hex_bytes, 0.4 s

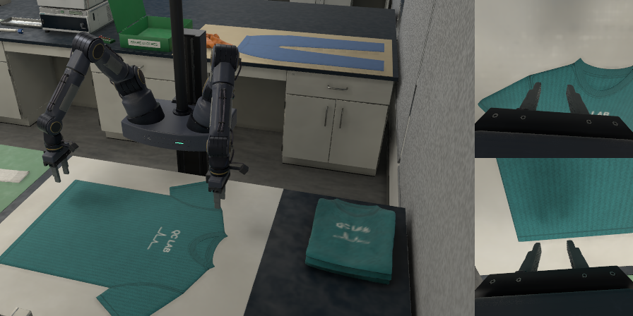R -671 1031 1518, 0 100 1, -26 1 -97, 47. L -57 1026 1353, 0 100 0, -26 0 -97, 46. Base. Camera 1128, 0 53 85, 100 0 0

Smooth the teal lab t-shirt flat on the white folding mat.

7FC816A5080080080093079C817A84800800800943800800800
